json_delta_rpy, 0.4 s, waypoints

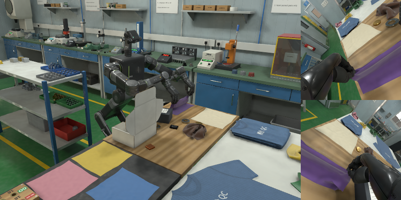R 503 29 916, 0 0 -100, 100 3 0, 0, tips 16 49 120, 23 56 126, 3 55 125, -13 50 122, -28 51 109. L 498 250 917, 0 0 -100, -100 -2 0, 0, tips 12 -43 124, 21 -48 125, 1 -51 125, -13 -47 122, -28 -49 109. Base. Camera 1576 -1503 1659, -61 70 -36, 75 66 1

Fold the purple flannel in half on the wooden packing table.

{"right": {"position": {"x": -29.2, "y": -0.7, "z": 26.2}, "thumb": {"thumb_x": 4.4, "thumb_y": 27.5, "thumb_z": -17.6}, "index": {"index_x": -3.3, "index_y": -23.0, "index_z": -11.1}, "middle": {"middle_x": 1.7, "middle_y": -10.7, "middle_z": -5.4}, "ring": {"ring_x": 0.0, "ring_y": -0.1, "ring_z": 0.0}, "little": {"little_x": 0.2, "little_y": 0.4, "little_z": 0.0}}, "left": {"position": {"x": -29.6, "y": -1.2, "z": 25.6}, "rotation": {"roll": 0.0, "pitch": 0.1, "yaw": 0.0}, "thumb": {"thumb_x": 9.1, "thumb_y": -40.3, "thumb_z": -25.2}, "index": {"index_x": -4.1, "index_y": 24.3, "index_z": -13.8}, "middle": {"middle_x": 3.4, "middle_y": 11.8, "middle_z": -6.9}, "ring": {"ring_x": 0.0, "ring_y": 0.1, "ring_z": 0.0}, "little": {"little_x": 0.1, "little_y": -0.8, "little_z": 0.0}}, "base": {"forward": 0.0, "left": 0.1, "turn_left": 0.0}}
